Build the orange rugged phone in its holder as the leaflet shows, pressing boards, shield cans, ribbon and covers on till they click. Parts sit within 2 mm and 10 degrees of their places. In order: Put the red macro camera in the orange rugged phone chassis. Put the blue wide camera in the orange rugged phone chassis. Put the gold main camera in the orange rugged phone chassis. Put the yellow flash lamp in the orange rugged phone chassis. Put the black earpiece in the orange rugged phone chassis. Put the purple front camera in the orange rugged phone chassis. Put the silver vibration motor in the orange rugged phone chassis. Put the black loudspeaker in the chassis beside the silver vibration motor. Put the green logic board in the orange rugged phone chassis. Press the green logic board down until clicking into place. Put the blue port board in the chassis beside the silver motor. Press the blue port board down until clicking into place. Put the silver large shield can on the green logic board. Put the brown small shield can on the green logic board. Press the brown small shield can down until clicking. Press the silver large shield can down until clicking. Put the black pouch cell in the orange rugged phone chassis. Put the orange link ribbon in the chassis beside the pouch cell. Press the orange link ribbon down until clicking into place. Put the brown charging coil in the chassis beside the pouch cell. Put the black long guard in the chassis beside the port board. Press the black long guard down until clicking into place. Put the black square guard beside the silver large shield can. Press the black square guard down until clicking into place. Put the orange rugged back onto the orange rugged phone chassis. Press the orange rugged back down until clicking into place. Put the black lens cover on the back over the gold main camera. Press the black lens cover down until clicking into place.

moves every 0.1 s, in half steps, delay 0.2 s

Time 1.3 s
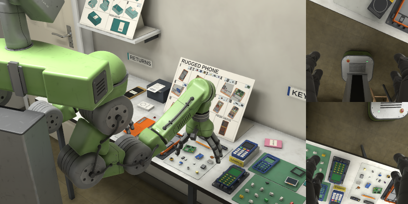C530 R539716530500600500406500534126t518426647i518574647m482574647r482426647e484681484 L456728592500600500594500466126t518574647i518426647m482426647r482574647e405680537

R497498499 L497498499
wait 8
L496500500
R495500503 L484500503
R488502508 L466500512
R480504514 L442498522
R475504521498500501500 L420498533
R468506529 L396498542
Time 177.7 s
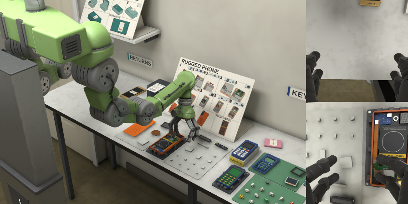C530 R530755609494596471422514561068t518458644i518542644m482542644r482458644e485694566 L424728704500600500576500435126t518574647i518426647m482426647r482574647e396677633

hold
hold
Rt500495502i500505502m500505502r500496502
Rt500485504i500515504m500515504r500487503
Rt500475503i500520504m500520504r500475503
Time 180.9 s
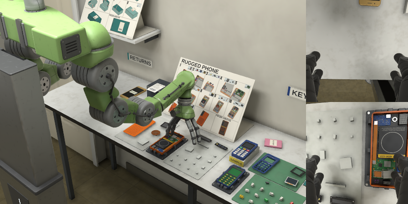C530 R529755609494596471422514561126t518425647i518573647m482574646r482426647e485694566 L423728704500600500576500435126t518574647i518426647m482426647r482574647e396677633

R519512488
R507512496
hold
hold
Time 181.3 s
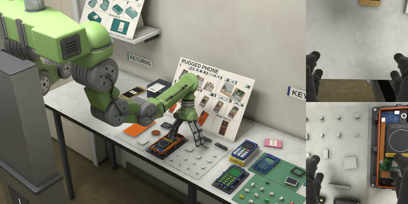C530 R532757607494596471422514561126t518425647i518573647m482574646r482426647e486694566 L423728704500600500576500435126t518574647i518426647m482426647r482574647e396677633

R497502497
R496502496
hold
R494502495m500501500
hold
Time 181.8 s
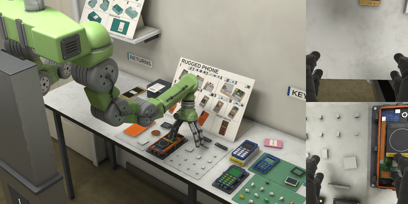C530 R532757607494596472422513562126t518425647i518573647m482573646r482426647e486695566 L423728704500600500576500435126t518574647i518426647m482426647r482574647e396677633

R496500496m500501501
R497496497
R496490499
R489486506m500499500
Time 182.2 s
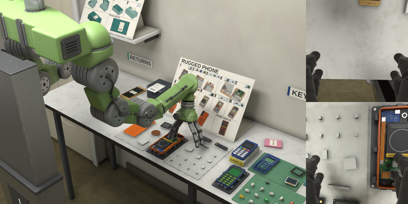C530 R532757607494596472422513562126t518425647i518573647m482575646r482426647e486695565 L423728704500600500576500435126t518574647i518426647m482426647r482574647e396677633

R481486512500500500500
R483490509
hold
R499498499
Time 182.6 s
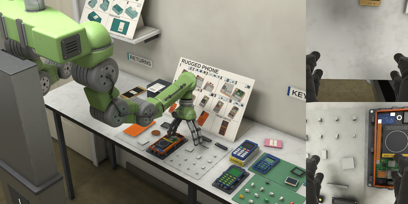C530 R530755609494596472422513561126t518425647i518573647m482574647r482426647e485694566 L423728704500600500576500435126t518574647i518426647m482426647r482574647e396677633

hold
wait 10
R499494499500498500500t500506500i500494500m500494500r500506500
R499492499500494500500t500512500i500489500m500489500r500511500
R497492500503488500500t500511499i500488500m500489500r500511500
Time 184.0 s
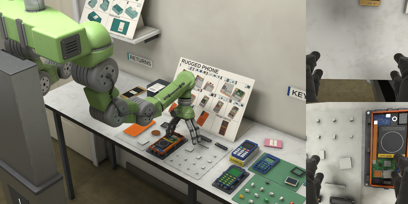C530 R529755609494596471422513562126t518425647i518573647m482574647r482426647e485694566 L423728704500600500576500435126t518574647i518426647m482426647r482574647e396677633

R496496502503484500500t500508499i500489499m500490499r500511499
R496498502503480500500t500506499i500489499m500490499r500511499
R496498504503478500500t500506500i500488500m500490500r500511500
R496500504503476500500t500506500i500487499m500488500r500512500
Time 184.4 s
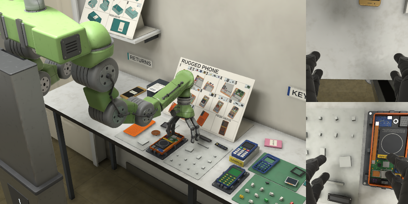C530 R529754610496596472418513556105t518438647i518560647m482561647r482439647e484694566 L423728704500600500576500435126t518574647i518426647m482426647r482574647e396677633

R496500504503474500500t500507500i500487495m500488498r500513496
R496498502504474501500t500508500i500487490m500488494r500512492
R494498503504474501500t500509500i500487486m500488488r500513486
R496498504503474503500t500509497i500489489m500488486r500512488
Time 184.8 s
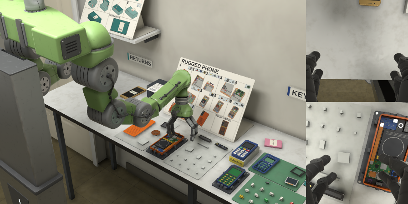C530 R528754611501596474410512541081t518446647i518544645m482547646r482455646e482695565 L423728704500600500576500435126t518574647i518426647m482426647r482574647e396677633

R496498504501476501500t500509493i500490494m500489490r500511492
R497498503503476500500t500509490i500491498m500490495r500510497
R494500503504474501500t500512487i500488500m500490499r500510499
R494500503503474503500t500511491i500495500m500488500r500510500
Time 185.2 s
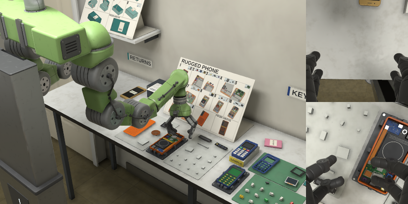C530 R528754612504597476403510524054t518458643i518528631m482531632r482471631e480695564 L423728704500600500576500435126t518574647i518426647m482426647r482574647e396677633

R497498503503476503500t500509495i500495500m500495500r500505500
R497498503503476503500t500506499i500496500m500495500r500504500
R497498503504474501500t500505500
R496500504503474500500t500507500m500497500
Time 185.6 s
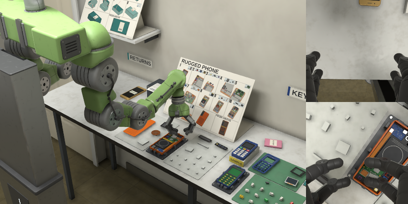C530 R527754614507598479401508506032t518472631i518520631m482519631r482482631e479696563 L423728704500600500576500435126t518574647i518426647m482426647r482574647e396677633

R494498503501474501500t500507500
R494498503503474503500t500506500
R496498504503476503500t500501499i500498499m500497499r500503499
R497500503503476503500t500502497i500495497m500494497r500506497
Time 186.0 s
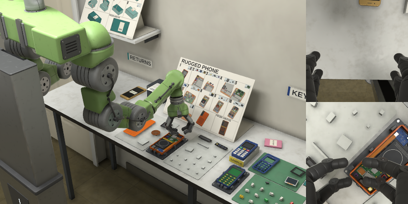C530 R526754615509598482401507488020t518480631i518516631m482516631r482483631e477697562 L423728704500600500576500435126t518574647i518426647m482426647r482574647e396677633

R497500503501474501500t500501500i500501500m500501500r500500501
R497500503500474503500i500502501r500498501
R496498504502474504500t500501501
R496498504503476503500
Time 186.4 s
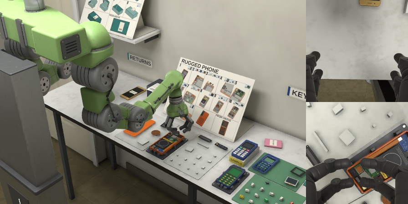C530 R526754616510598486405506470014t518483629i518513629m482513629r482487629e476697561 L423728704500600500576500435126t518574647i518426647m482426647r482574647e396677633

R497498503503476503500
R497498503502474504500
R497498503500474503500
R496500504500474503500
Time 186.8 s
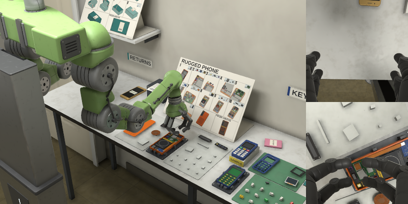C530 R525754618510599489412504453016t518484630i518516631m482516631r482484631e476697560 L423728704500600500576500435126t518574647i518426647m482426647r482574647e396677633

R496500504501476501500
R496498502502476504500
R496498502502474504500
R497502503500474503500
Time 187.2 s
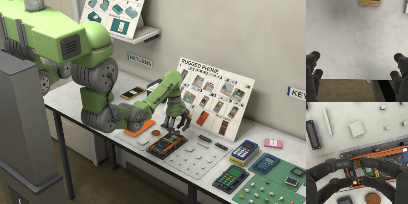C530 R525754619510599491422502438016t518484630i518516631m482516631r482484631e476697560 L423728704500600500576500435126t518574647i518426647m482426647r482574647e396677633

R496508504500476503500
R497518503500478503500
R497526503501482501500
R499524501501486501500
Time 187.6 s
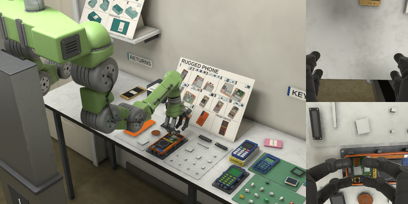C530 R524755620509599493434501425016t518484630i518516631m482516631r482484631e476697560 L423728704500600500576500435126t518574647i518426647m482426647r482574647e396677633

R497516500501490501500
R500508497
hold
hold
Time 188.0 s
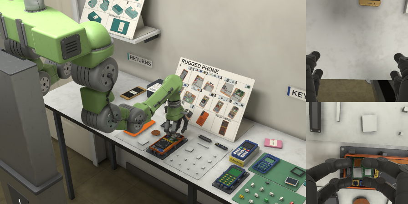C530 R524760621508599494443500418016t518484630i518516631m482516631r482484631e476698560 L423728704500600500576500435126t518574647i518426647m482426647r482574647e396677633

hold
hold
R499506499
R499514499
R499518499
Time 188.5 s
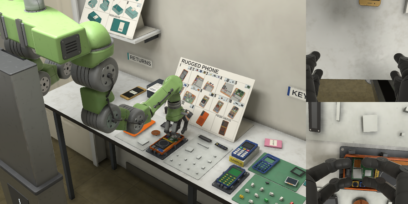C530 R524760621509599494443500418016t518484630i518516631m482516631r482484631e476698560 L423728704500600500576500435126t518574647i518426647m482426647r482574647e396677633

R501516499
R500512497
R500510497t500503500i500497500m500497500r500503500
Rt500506500i500495500m500495500r500505500
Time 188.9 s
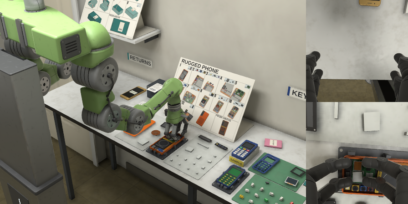C530 R524764621508599494443500418016t518484630i518516631m482516631r482484631e476699560 L423728704500600500576500435126t518574647i518426647m482426647r482574647e396677633

Ri500495500m500495500
Rt500504500i500495500m500500499r500500501
Rt500503500i500495500m500500499r500500499
Rt500503500i500495500r500500499
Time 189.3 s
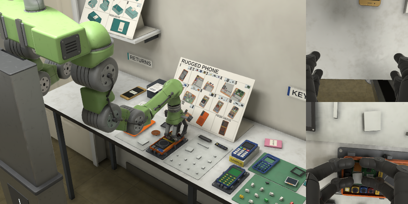C530 R524764621508599495443500418006t518490630i518511631m482515632r482486631e476699560 L423728704500600500576500435126t518574647i518426647m482426647r482574647e396677633

Rt500503500i500495500
Rt500504500
Rt500499500i500499499m500499500r500501500
Rt500500499i500497498m500496499r500503499
Rt500500498
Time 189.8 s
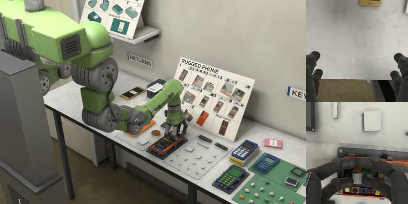C530 R524765621509599494443500418000t518493631i518506631m482515631r482486630e476699560 L423728704500600500576500435126t518574647i518426647m482426647r482574647e396677633

Rt500503498i500495497m500495498r500505498
Rt500502499i500496498
Ri500497498m500496498r500504498
hold
hold
R500498497
Ri500497499r500504499
R499496499
R499494499
Rr500504498
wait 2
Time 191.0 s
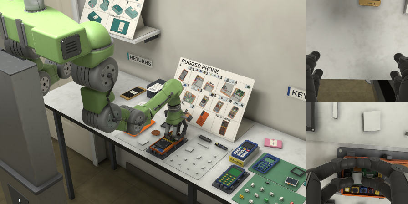C530 R524764621509599494443500418000t518492630i518505630m482515631r482486631e475699560 L423728704500600500576500435126t518574647i518426647m482426647r482574647e396677633

Rt500501499i500498498
hold
R500500497
R500502497
Ri500498499
R499500499500502500500
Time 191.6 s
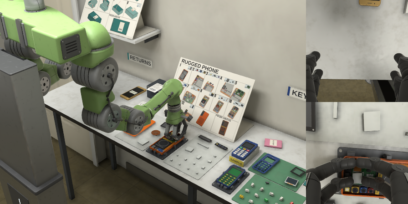C530 R524764621509599494443500418000t518492630i518505630m482515631r482486631e475699560 L423728704500600500576500435126t518574647i518426647m482426647r482574647e396677633

R499502499500508500500
R498500496500514500500
R497500494500518500500
R497500494500518500500
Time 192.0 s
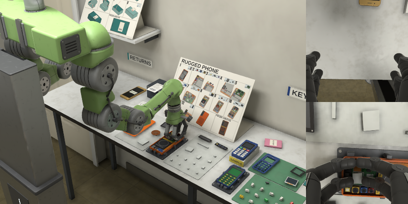C530 R524765621508599494440500420000t518492630i518505630m482515631r482486631e476699560 L423728704500600500576500435126t518574647i518426647m482426647r482574647e396677633

R497500494500512500500
hold
R500498500500502500500
R500498500
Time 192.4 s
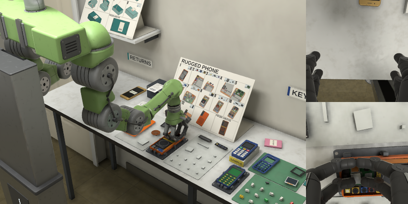C530 R523765620508599493433500426000t518492630i518505630m482513630r482490629e475700560 L423728704500600500576500435126t518574647i518426647m482426647r482574647e396677633

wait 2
Rt500500499i500499499m500498499r500499500
Rt500497500i500504500m500500499r500497501
Rt500493500i500509500m500502500r500495501
Rt500493501i500510501r500495502
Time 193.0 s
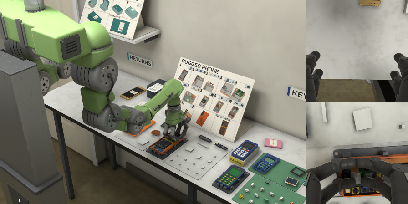C530 R523765620507599493432500427000t518492630i518506630m482513630r482490629e476700560 L423728704500600500576500435126t518574647i518426647m482426647r482574647e396677633

Rm500502501
hold
Rm500501500r500497501
hold
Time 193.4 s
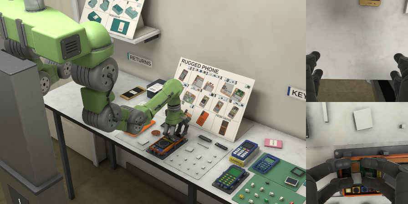C530 R523765620508599493432500427015t518485631i518515631m482515631r482486630e476699560 L423728704500600500576500435126t518574647i518426647m482426647r482574647e396677633

Rr500497501
hold
R500496497
R500490497
R500482497
R499478499r500501500
R500476500
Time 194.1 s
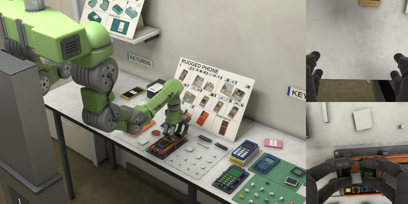C530 R523764620507599493432500427016t518484631i518516631m482516630r482483631e476699560 L423728704500600500576500435126t518574647i518426647m482426647r482574647e396677633

R499478499
R501484499
hold
R500498497
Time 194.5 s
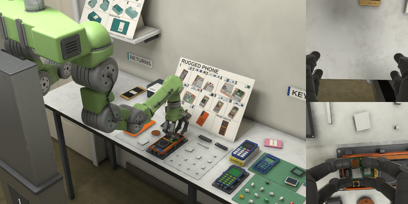C530 R523760620508599493432500427016t518484631i518516631m482516630r482484631e476698560 L423728704500600500576500435126t518574647i518426647m482426647r482574647e396677633

hold
hold
R509490508500498494500
R519482521500496489500
R531480537501494479500
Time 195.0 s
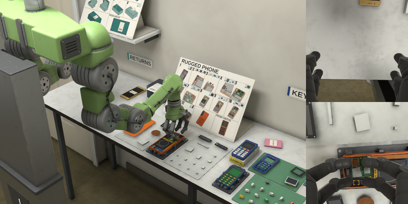C530 R523759620508599493432500427016t518484631i518516631m482516630r482484631e476698560 L423728704500600500576500435126t518574647i518426647m482426647r482574647e396677633

R540486545500492473500
R535490541501492476500
R526492527499496483500
R513496512500498492500
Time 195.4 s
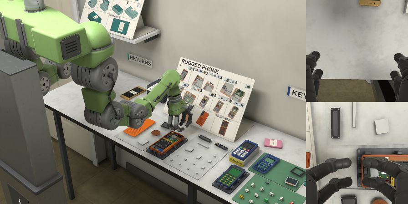C530 R531755628523597493437510423016t518484631i518516631m482516630r482484631e477696565 L423728704500600500576500435126t518574647i518426647m482426647r482574647e396677633

hold
hold
hold
hold
